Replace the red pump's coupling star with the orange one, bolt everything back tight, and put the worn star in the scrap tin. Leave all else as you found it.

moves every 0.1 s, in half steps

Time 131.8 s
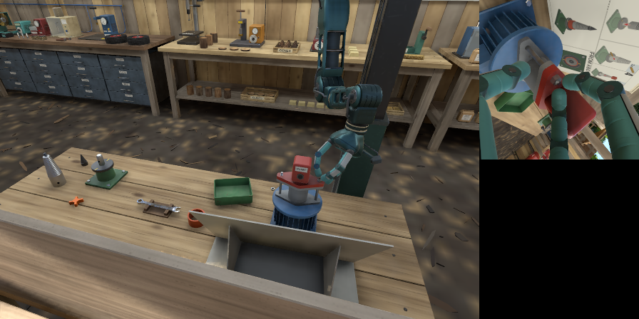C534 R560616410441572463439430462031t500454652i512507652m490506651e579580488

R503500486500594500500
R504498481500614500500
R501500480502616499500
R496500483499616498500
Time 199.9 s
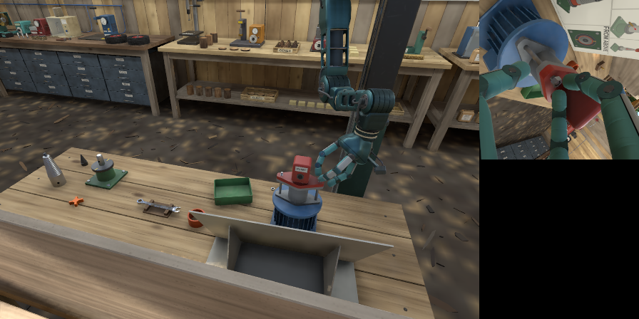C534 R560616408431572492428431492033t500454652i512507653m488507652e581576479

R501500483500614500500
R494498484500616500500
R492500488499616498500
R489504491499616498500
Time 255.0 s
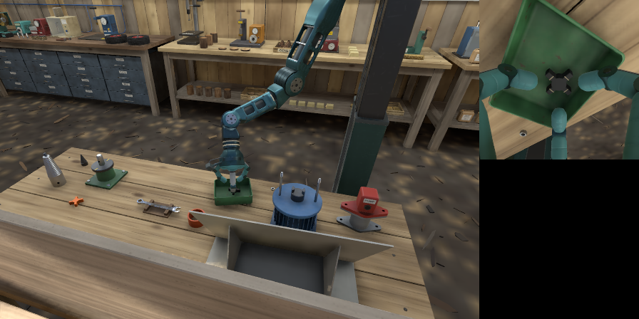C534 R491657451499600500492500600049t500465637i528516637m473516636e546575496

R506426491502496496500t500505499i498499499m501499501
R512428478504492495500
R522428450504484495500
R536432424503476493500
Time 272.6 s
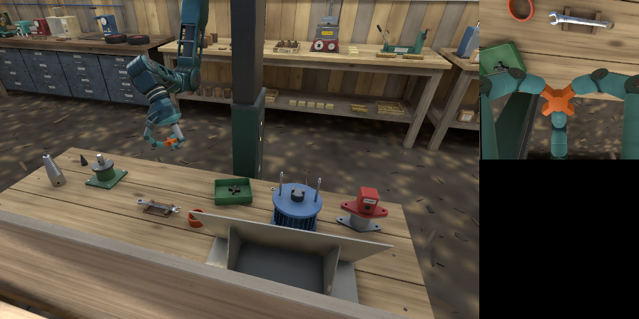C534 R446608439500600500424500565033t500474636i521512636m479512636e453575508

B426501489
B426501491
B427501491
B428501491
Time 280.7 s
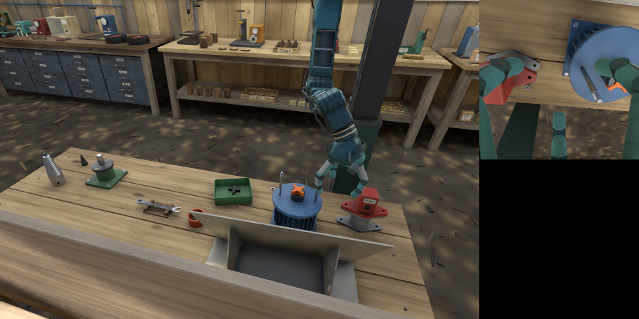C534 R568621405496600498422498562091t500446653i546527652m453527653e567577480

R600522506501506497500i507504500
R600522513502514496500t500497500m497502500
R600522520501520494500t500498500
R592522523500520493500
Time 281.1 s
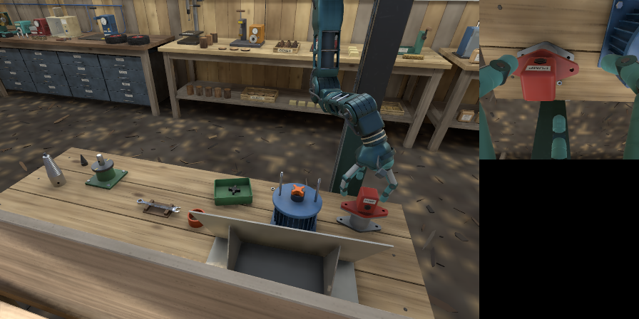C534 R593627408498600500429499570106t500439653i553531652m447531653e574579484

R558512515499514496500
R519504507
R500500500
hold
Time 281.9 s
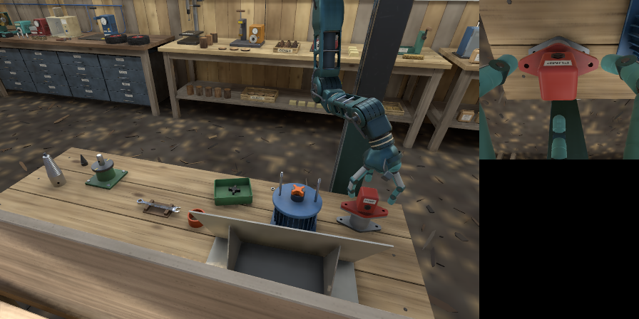C534 R598632409499600500431500573106t500439652i553531652m447531653e576579487

R502572499
R501568497499498498500
R500560500
R499552503
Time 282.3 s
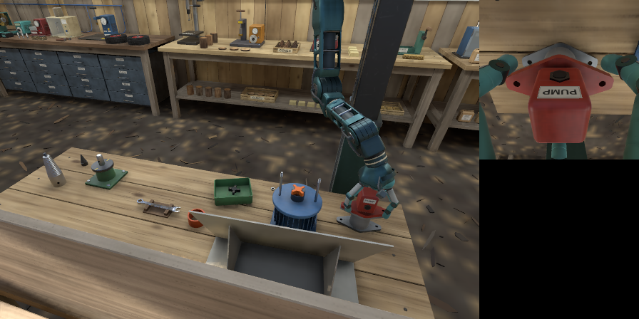C534 R598646409500600500430500572106t500439652i553531652m447531653e576579486

R500542500
R500532500
R500518500
hold
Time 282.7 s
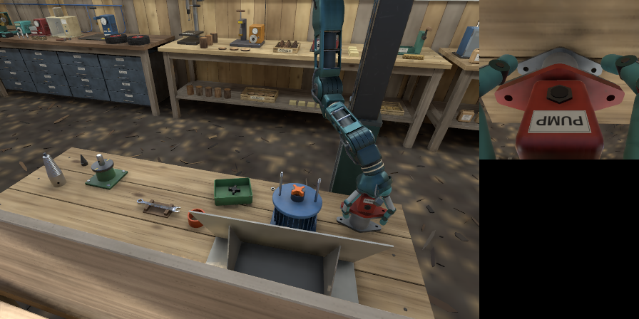C534 R598652409500600500430500572106t500439652i553531652m447531653e577579485

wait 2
Rt500506500i495497500m504498500
hold
Rm504498500
Ri495497500m504498500
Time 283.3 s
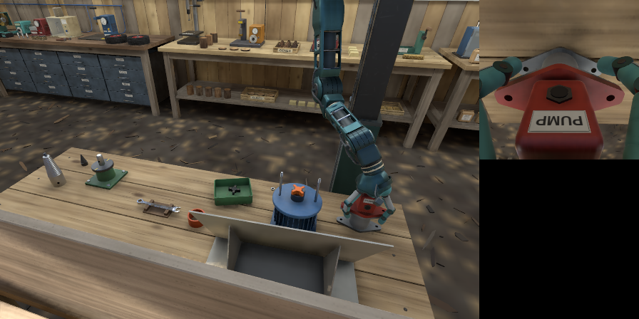C534 R598652409500600500430500572096t500444652i549528652m450529653e577579485

Rm504498500
Ri496497500m504498500
Rt500503500i496497500m504498500
Rt500504500i496497500m504498500
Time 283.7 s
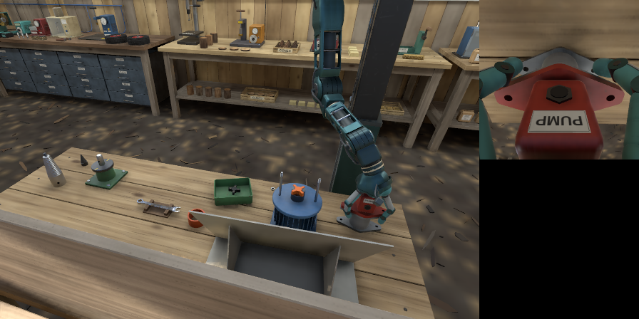C534 R598652409500600500430500572090t500445652i545526652m454527653e577579485

Rt500505500i496497500m504498500
Rt500505500i496498500m504498500
Rt500505500i496497499m504497500
Rt500505500i500500501m504497499
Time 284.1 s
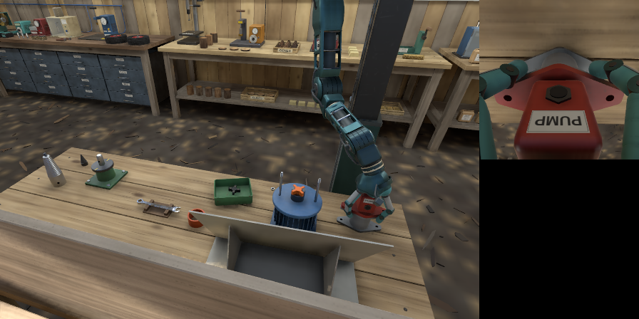C534 R598652409500600500430500572079t500452653i540523652m458524653e577579485

Rt500501500i499500500m501500500
Rt500513497i482490496m517490496
Rt500527493i465480487m534481488
Rt500537487i455474477m545474477
Rt500534488i458476478m546474477
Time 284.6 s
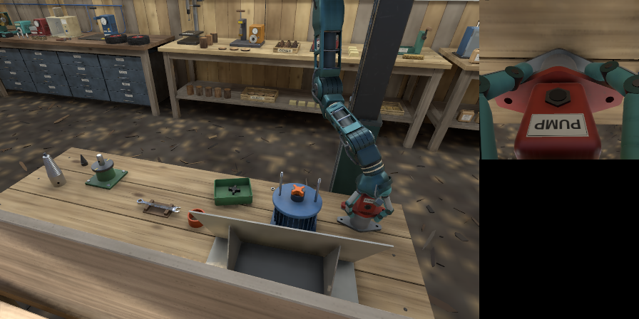C534 R598652408500600500430500572071t500459652i535520652m458524652e577579485

Rt500531489m548472476
Rt500526490i464480481m548472478
Ri464481481
Ri464482481m549472477
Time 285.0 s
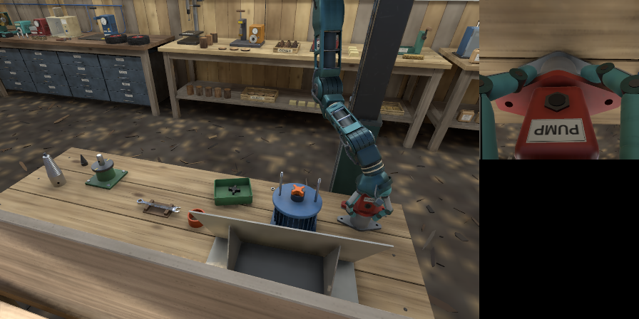C534 R598652408500600500430500572068t500462651i532518651m455526652e577579485

R501492502i463482481
R499484503i463483481
R500474500i463484481m549472477
R501466497i463485481
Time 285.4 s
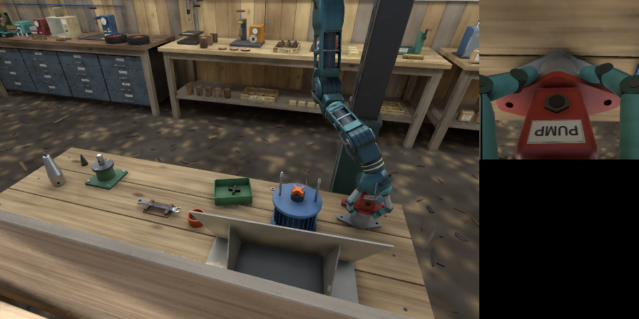C534 R598650409500600500430500572067t500463650i531518651m455526653e576579486

R501466497i463486481
R500462500i463486481
R500466500t499524491i463487481m550472476
R500480500i463488481m550472476
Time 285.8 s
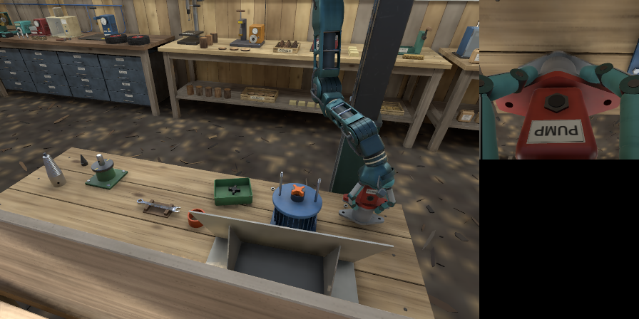C534 R598644409500600499430500572067t500463650i531518651m454526653e576580487

Rt499523491i463488481m550472476
Ri463489481m550472476
Rt499523492i463489482m550472476
R500472500t499522492i463490482m550472476
R500438500t499522492i463490482m550472476
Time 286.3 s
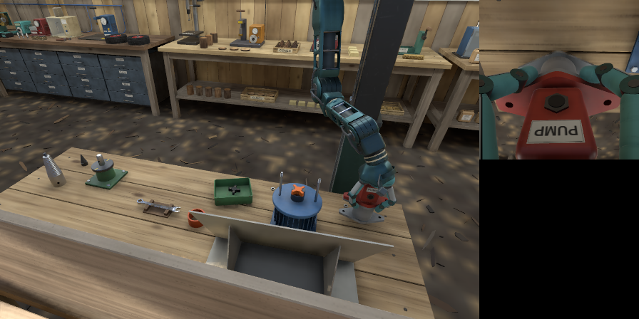C534 R598641409500600499430500572067t500463650i531518651m454526653e576580487

R500410500t499522492i463491482m550472476
R501404502t499522492i463491482m550472476
R499404503t499521493i463492483m550472476
R500404500t499521493i463492483m550472476
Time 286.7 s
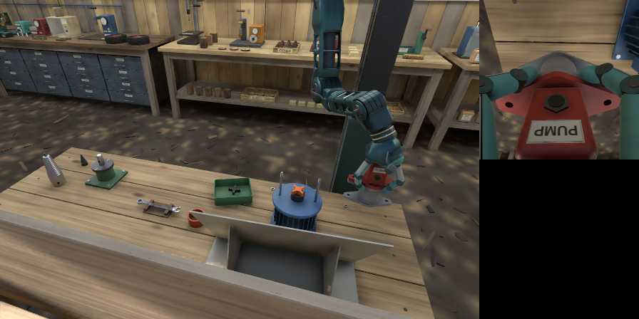C534 R598622409500600499430501572067t500463651i531518651m454526653e576579486

R500404500t499521493i463493483m550472476
R500406500t499521493i463493483m550472476
R496412501t499520493i463494483m550472476
R486422500t499520493i463494483m550472476
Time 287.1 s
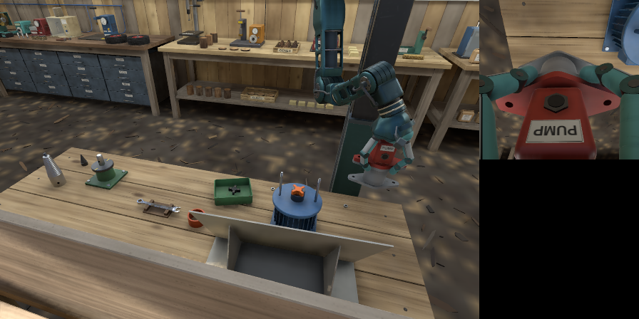C534 R597605409500600499430501572067t500463651i531518651m454526653e577577481

R472436502t499520493i463495484m550472476
R461452502t499520493i463495484m550472476
R451466502t499519494i463496484m550472476
R439480502t499519494i463496484m550472476
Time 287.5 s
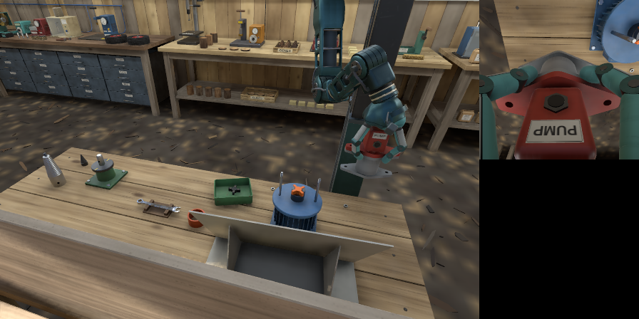C534 R590597409500600499430501572067t500463651i531518651m455526653e574576477

R430488503t499519493i463496484m550472476
R427492505503502501500t499520493i463496484m550472476
R427494505t499520493i463496484m550472476
R427494503t499520494i463496485m550472476
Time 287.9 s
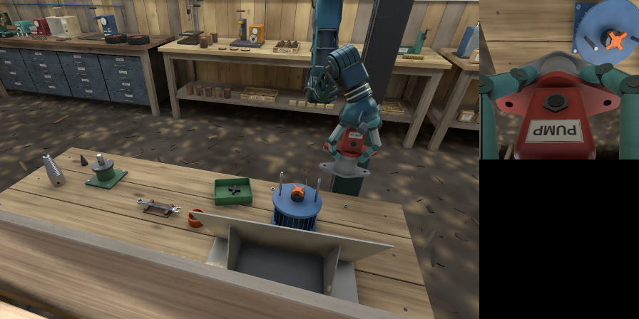C534 R572597410500600500431500572067t500463651i531518651m455526653e569576477

R427494503t499520494i463496485m550472476
R427494503500502500500t499519493i463496484m550472475
R426492504t499520493i463496484m550472476
R426492504t499520493i463496485m550472476
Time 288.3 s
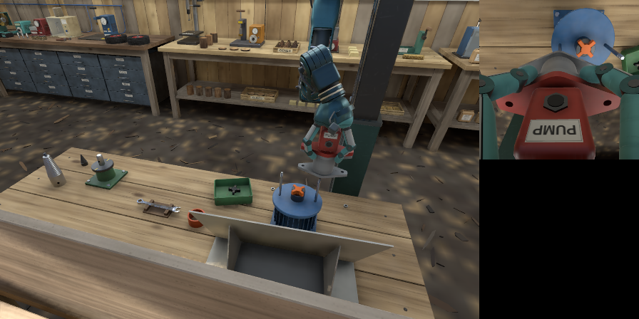C534 R556597410500600500431500573067t500463651i531518651m455526653e562575476

R433494504t499520493i463496485m550472476
R445496503t499520493i463496485m550472476
R456498503t499520493i463496485m550472476
R466500503t499520493i463496485m550472476
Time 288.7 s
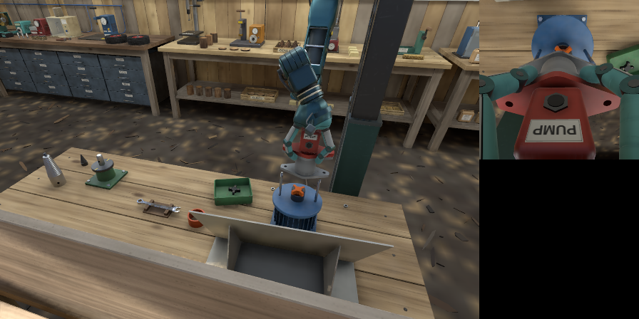C534 R545598410500600500431500573067t500463651i531518651m455526653e556573475

R478498503t499520493i463496485m550473476
Rt499520493i463496485m550473476
Rt499520493i463496485m550473476
Rt499520493i463496485m550473476
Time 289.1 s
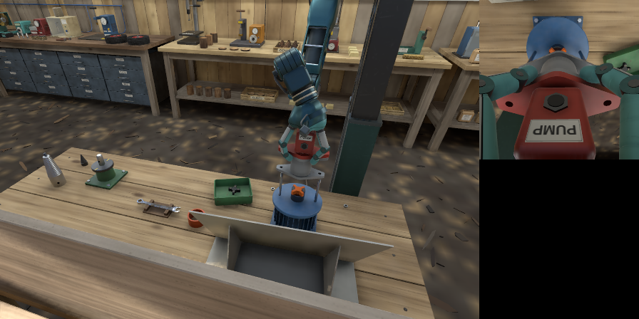C534 R542598410500600500431500573067t500463651i531518651m455526653e555573475

Rt499519493i463496485m550473476
Rt499519493i463496485m550473476
Rt499520493i463496485m550473476
R502492503t499520493i463496485m550473476
Rt499519493i463496485m550473476
Rt499519493i463496485m550473476
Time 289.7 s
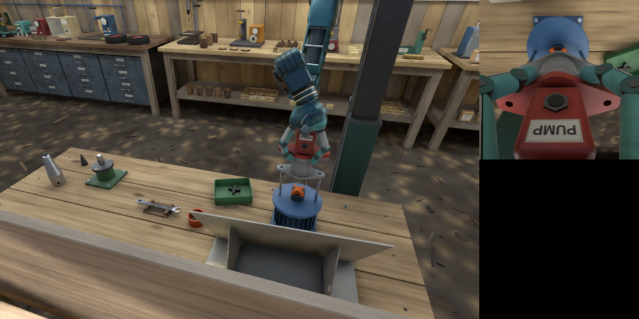C534 R543598410500600500431500573067t500463651i531518651m455526653e555573475

Rt499519493i463496485m550473476
Rt499519493i463496485m550473476
Rt499519493i464496485m550473476
R501496502t499519493i464496485m550473476
R503500501t499519493i464496485m550473475
R503502501501500497500t499519493i464496485m550473475
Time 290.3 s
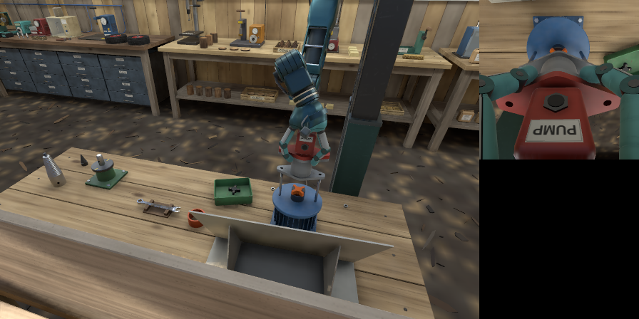C534 R543599410500600500431500573067t500463651i531518651m455526653e556573476

R502500499t499519493i464496485m550473475
R500502500t499519493i464496485m550473475
R501502502t499519493i464496485m550473475
R502504503t499519493i464496485m550473475
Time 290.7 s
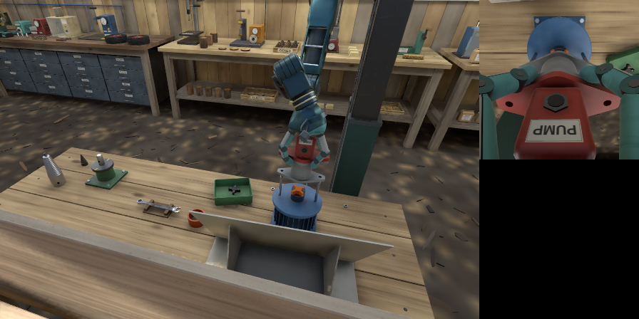C534 R543602410501600500432501573067t500463651i531518651m455526653e556574476

R501502502t499519493i464496485m550473475
R501498502t499519493i464496485m550473475
Rt499519493i464496485m550473475
Rt499519493i464496485m550473475
Rt499519493i464496485m550473475
R501492502t499519493i464496485m550473475
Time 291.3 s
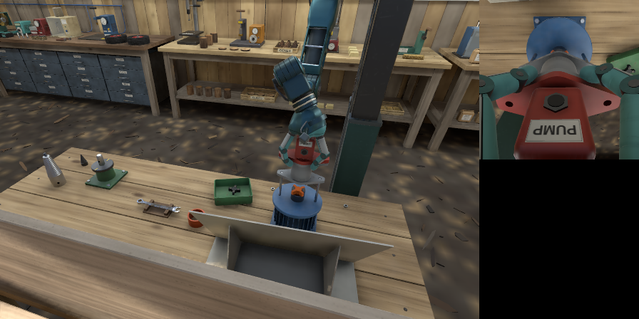C534 R543603410501600500431501573067t500463651i531518651m455526653e556574477

R501498502t499519493i464496485m550473475
R501504502t499519493i464496485m550473475
R502508503t499519493i464496485m550473475
R501506502t499519493i464496485m550473475
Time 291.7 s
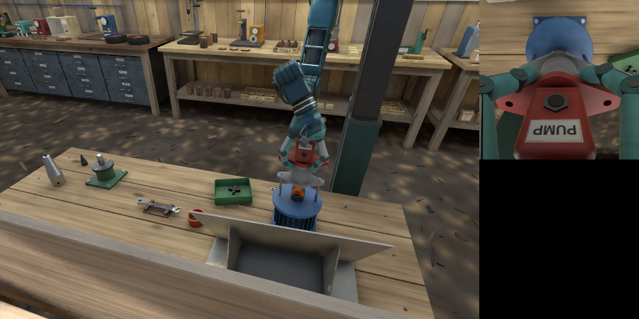C534 R543605410501600500432501573067t500463651i531518651m455526653e556574478

R501500502t499519493i464496485m550473475
Rt499519493i464496485m550473475
Rt499519493i464496485m550473475
Rt499519493i464496485m550473475
R501496502t499519493i464496485m550473475
R501510502t499519493i464496485m550473475
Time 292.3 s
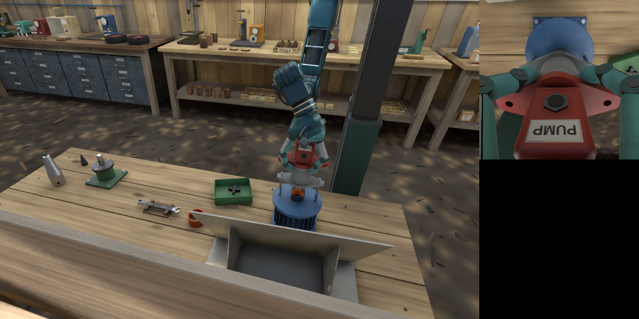C534 R543606410501600500431501573067t500463651i531518651m455526653e557575478

R502526503t499519493i464496485m550473475
R501536504t499519493i464496485m550473475
R501534502t499519493i464496485m550473475
R501524502t499519493i464496485m550473475
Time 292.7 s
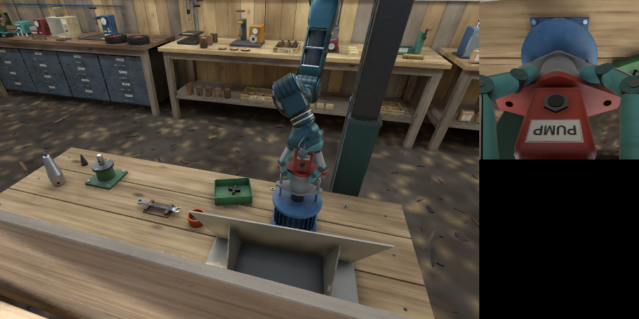C534 R543613410501600500432501573067t500463651i531518651m455526653e558576480

R501514502t499519493i464496485m550473475
R499508503500502500500t499519493i464496485m550473475
R499502503500504500500t499519493i464496485m550473475
R499500503t499519493i464496485m550474475
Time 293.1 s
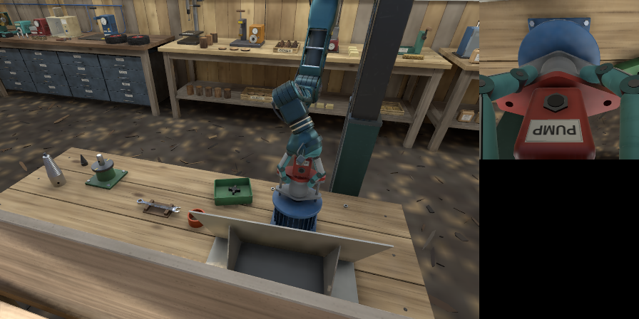C534 R543618410501600500432501574067t500463651i531518651m455526653e558576481

R501500504t499519493i464496485m550474475
R502500503t499519493i464496485m550474475
R502500503t499519493i464496485m550474475
R502502503t499519493i464496485m550474475
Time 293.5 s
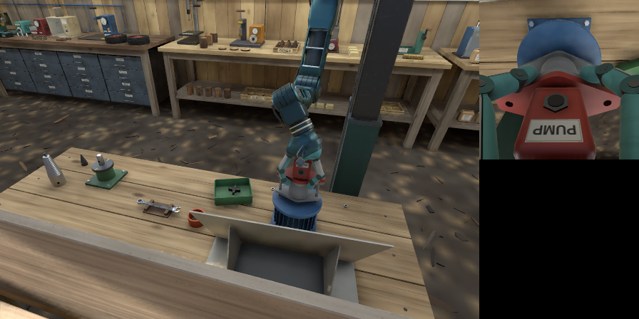C534 R543620410501600500432501574067t500463651i531518651m455526653e558577482

R502500503t499519493i464496485m550474475
Rt499519493i464496485m550474475
R499498503502500499500t499519493i464496485m550474475
Rt499519493i464496485m550474475
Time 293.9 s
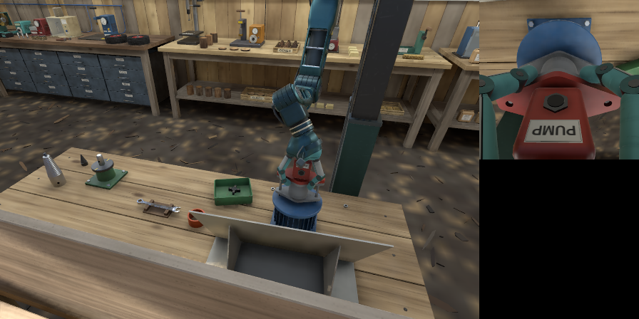C534 R543620410501600500432501573067t500463651i531518651m455526652e558576481

Rt499519493i464496485m550474475
Rt499519494i464496486m550474475
Rt499519494i464496486m550474475
Rt499519494i464496486m550474476
R501498502500498500500t499519494i464496486m550474476
R503498501t499519493i464496486m550474475
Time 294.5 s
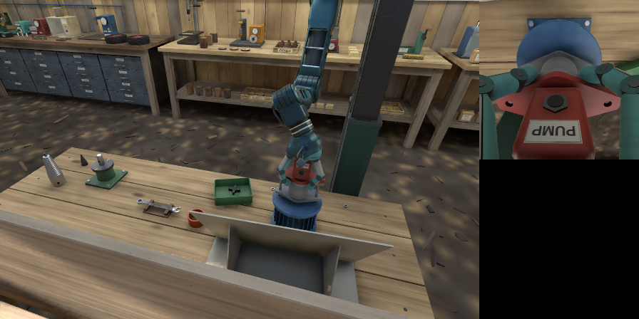C534 R543620410501600500432500573067t500463651i531518651m454526652e558576481

Rt499519493i464496486m550474475
R502496503502502499500t499519493i464496486m550474475
R503496505502504499500t499519494i464496486m550474475
R502496506502504499500t499519494i464496486m550474475
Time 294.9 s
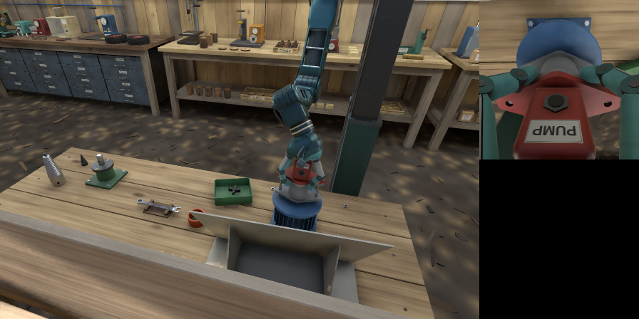C534 R543621410500600500432500574067t500463651i531518651m455526652e559577482

R500496507t499519494i464496486m550474475
R497496507499500498500t499519494i464496486m550474475
R496496505499498498500t499519493i464496486m550474475
R498496504502498499500t499519493i464496486m550474475
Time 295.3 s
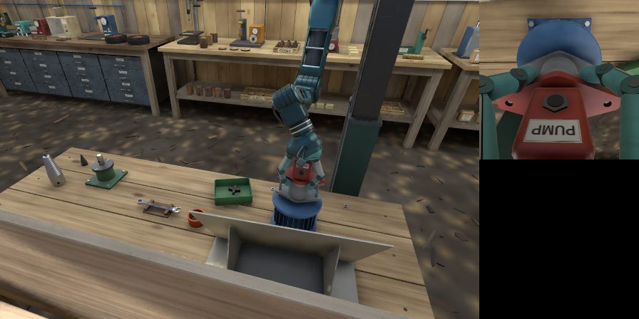C534 R543620410501600500432501573067t500463651i531518651m455526652e558577482

R498496501t499519493i464496486m550474475
R497496499502502499500t499519493i464496486m550474475
R500496500500504500500t499519493i464496486m550474475
R501496502500504500500t499519493i464496486m550474475
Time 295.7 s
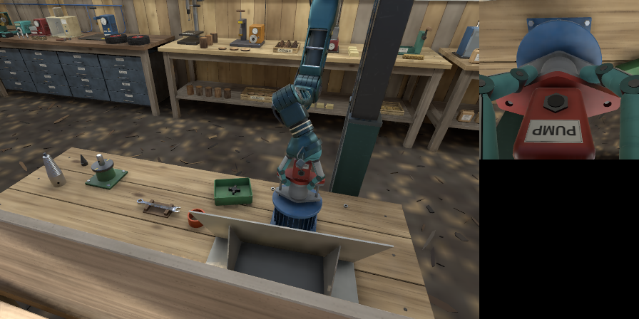C534 R543621410501600500433500574067t500463651i531518651m455526652e558576481

Rt499519494i464496486m550474475
R501492504500500500500t499519494i464496486m550474475
Rt499518494i464496486m550474475
R501490504500500500500t499519494i464496486m550474475
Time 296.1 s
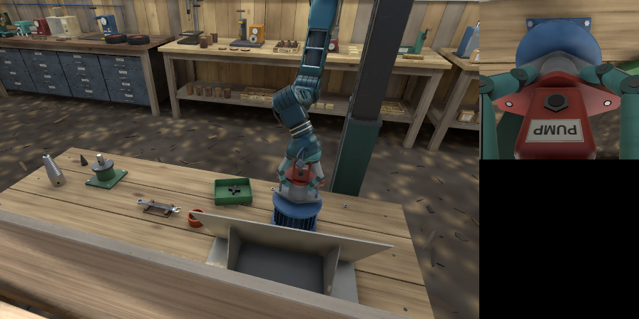C534 R543621410501600500432500574067t500463651i531518651m455526652e558577482

Rt499519494i464496486m550474475
Rt499519494i464495486m550474475
Rt499519494i464495486m550474475
Rt499519494i464495486m550474475
R502492503t499519494i464495486m550474475
R502496503t499519494i464495486m550474475
R501498504t499519494i464495486m550474475
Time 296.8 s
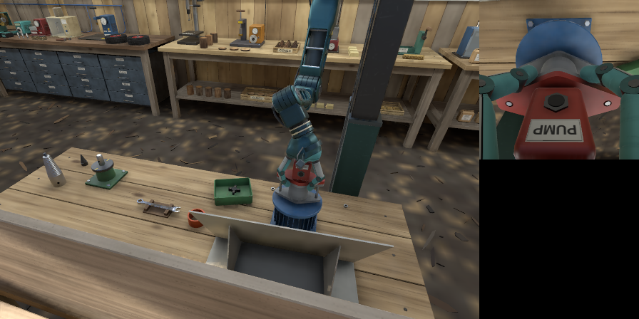C534 R543622410501600500432500574067t500463651i531518651m455526652e559577482

R501500504t499519494i464495486m550474475
R502500506t499519494i464495486m550474475
Rt499519494i464495486m550474475
Rt499519493i463495485m550475475
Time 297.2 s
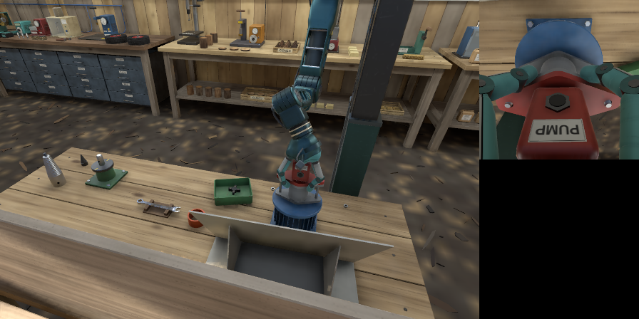C534 R543622410501600500432501573067t500463651i531518651m455526652e559577482

Rt499519493i463495485m550475475
Rt499519494i463495485m550475475
Rt499518494i463495485m550475475
Rt499518494i463495485m550475475
Rt499518494i463495485m550475475
Rt499518494i463495485m550475475
R502496503502500499500t499518494i463495485m550475475
R504496502502498499500t499518494i463495485m551475475
R505496504t499518494i463495485m551475475
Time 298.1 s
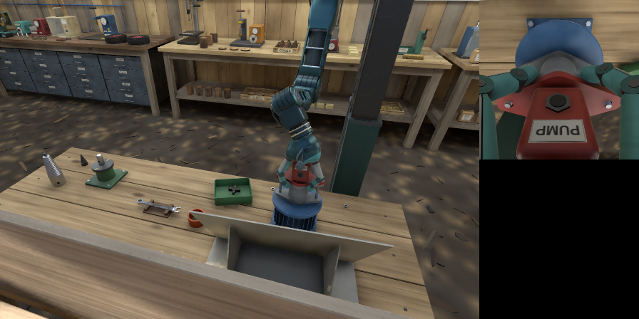C534 R543622410501600500431501573067t500463651i531518651m455526652e558577482

R506496506501504502500t499518494i463495485m551475475
R504496507t499518494i463495485m551475475
R503496508502504499500t499518494i463495485m551475475
R501496509502502499500t499518494i463495485m551475475
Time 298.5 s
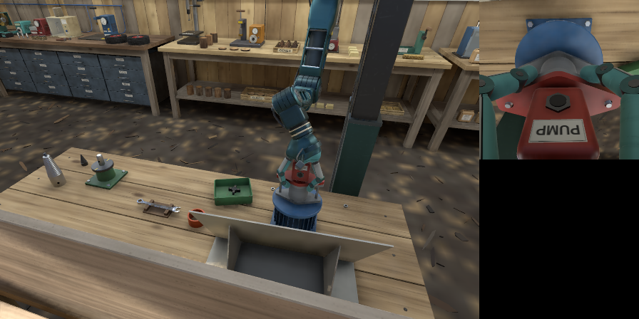C534 R543622410501600500433501574067t500463651i531518651m455526652e559577482

R501498509502500499500t499518494i463495485m551475475
R500498507503498501500t499518494i463495485m551475475
R499496506503498501500t499518494i463495485m551475475
R499496503t499518494i464495485m551475475
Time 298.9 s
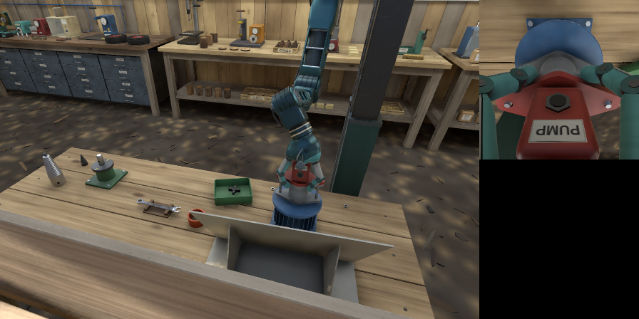C534 R543622410501600500431501573067t500463651i531518651m455526652e558577482

R501496502500504500500t499518494i464495485m551475475
Rt499518494i464495485m551475475
R504496502501504502500t499518494i463495485m551475475
R503496505503502501500t499518494i463495485m551475475
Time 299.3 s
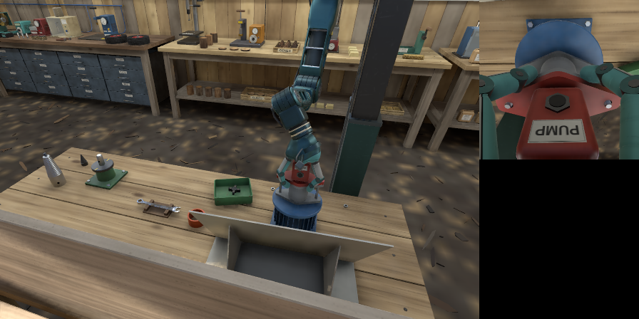C534 R543622410501600500433501574067t500463651i531518651m455526652e559577482

R503496505502500499500t499518494i463495485m551475475
Rt499518494i463495485m551475475
R502496506t499518494i463495485m551475475
Rt499518494i463495485m551475475
Rt499518494i463495485m551475475
Rt499518494i463495485m551475475
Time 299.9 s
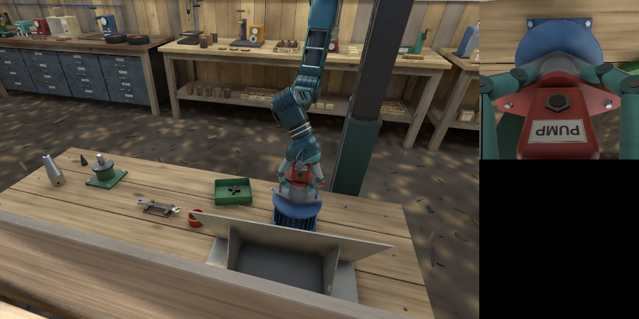C534 R543623410501600500432501574067t500463651i531518651m455526652e558577482

Rt499518494i463495485m551475475
Rt499518494i463495485m551475475
Rt499518494i463495485m551475475
Rt499518494i463495485m551475475
Rt499518494i463495485m551475475
R505496504501498502500t499518494i463495485m551475475
R507496503501496502500t499518494i463495485m551475475
R506496506502500499500t499518494i463495485m551475475
R506496508502504499500t499518494i463495485m551475475
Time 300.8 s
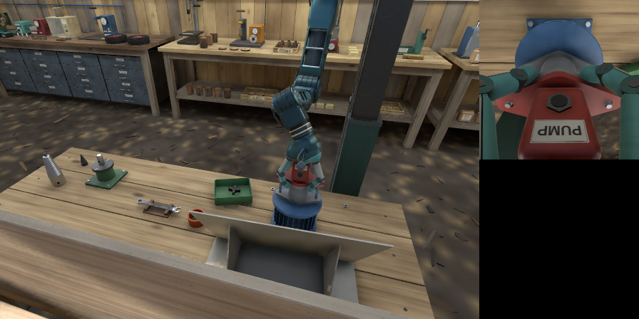C534 R543622410501600500431501572067t500463651i531518651m455526652e559577482

R504498509502506499500t499518494i463495485m551475475
R501498512502506499500t499518494i463495485m551475475
R499496510502502499500t499518494i463495485m551475475
R498498508503498501500t499518494i463495485m551475475
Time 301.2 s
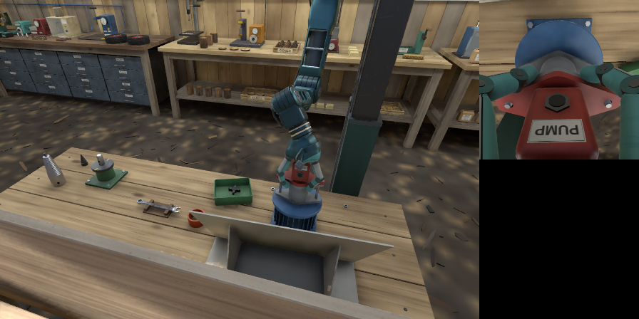C534 R543622410501600499433501574067t500463651i531518651m455526652e559577483

R499498506503496501500t499518494i463495485m551475475
R499496503t499518494i463495485m551475475
R501496502t499518494i463495485m551475475
R503496501500504500500t499518494i463495485m551475475
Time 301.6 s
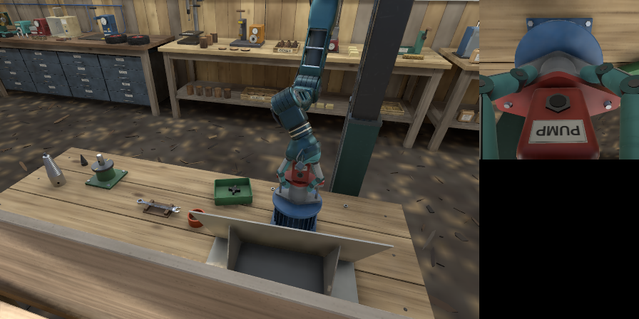C534 R543623410501600500431501573067t500463651i531518651m455526652e558577482

R504496502500506500500t499518494i463495485m551475475
R507496503500506500500t499518494i463495485m551475475
R505496504503502501500t499518494i463495485m551475475
R502496506503498501500t499518494i463495485m551475475
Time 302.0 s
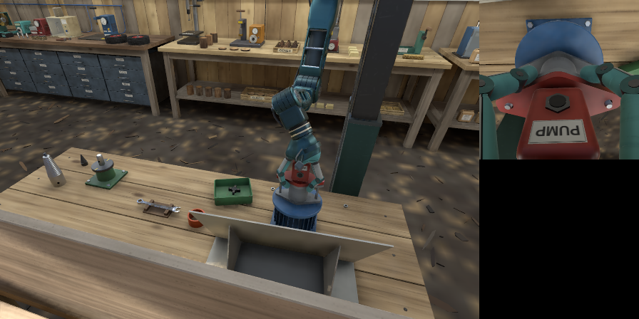C534 R543623410501600500433501574067t500463651i531518651m455526652e559577482

Rt499518494i463495485m551475475
Rt499518494i463495485m551475475
Rt499518494i463495485m551475475
Rt499518494i463495485m551475475
